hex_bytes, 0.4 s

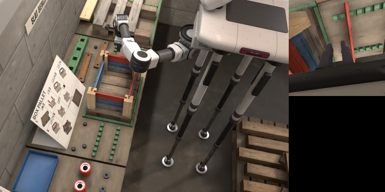R 12 1407 1347, -1 100 0, 17 0 99, 20. Base. Camera 1583, 10 81 58, 99 -12 0

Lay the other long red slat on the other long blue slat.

90B9FFB4180E7DF802D1B800800800
